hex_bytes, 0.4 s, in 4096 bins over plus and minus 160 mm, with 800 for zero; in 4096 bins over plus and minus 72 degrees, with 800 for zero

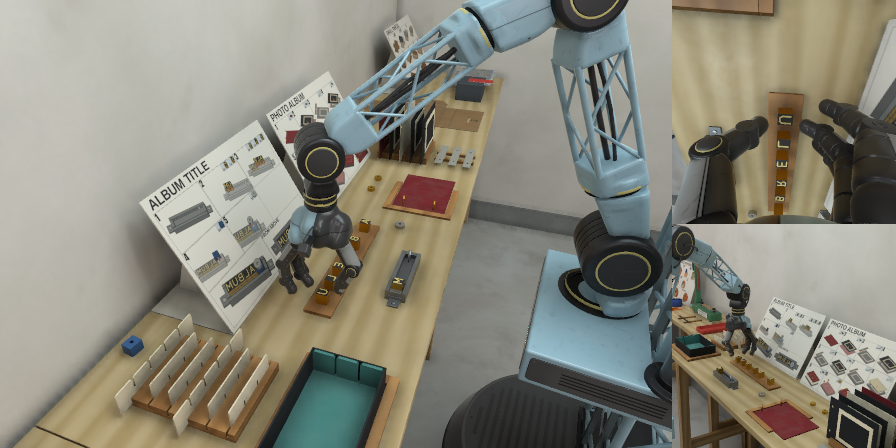R -27 615 745, 1 100 0, -94 1 34, 41, tips 0 -33 176, 30 54 179, 0 31 178, -30 54 179. Base. Camera 681, 0 54 84, 100 0 0

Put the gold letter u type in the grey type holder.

7FB8268DB8007FF816BA98008008008007EE7EF8008008008007EE7EF800800800
